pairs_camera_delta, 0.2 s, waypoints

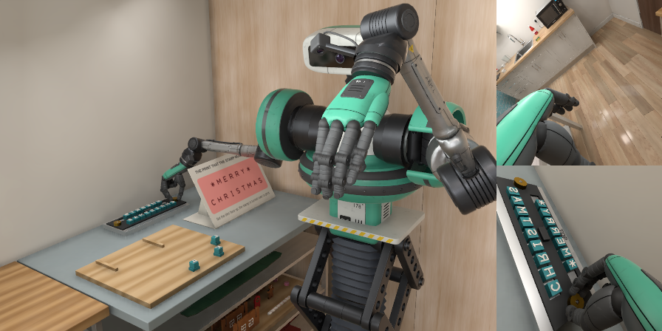R -279 118 1986, 4 96 29, -100 3 5, 15, tips 16 28 124, 23 55 125, 6 61 126, -9 40 63, -21 39 56. L 130 13 737, 3 95 30, 61 -25 75, 96, tips 15 12 123, 21 -106 124, 4 -106 125, -13 -107 122, -28 -104 102. Base. Camera 728, -3 -96 -29

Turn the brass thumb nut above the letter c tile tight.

R: position x=+0 y=+1 z=+1 rotation rx=+0.7 ry=+21.5 rz=+6.6 grip=-15 thumb thumb_x=+1 thumb_y=+17 thumb_z=-5 index index_x=-2 index_y=-8 index_z=-3 middle middle_x=-1 middle_y=-11 middle_z=-5 ring ring_x=+0 ring_y=+0 ring_z=-2 little little_x=+0 little_y=+1 little_z=-2 | L: position x=-1 y=+0 z=+0 | base forward=+0 left=+0 turn_left=+0.0
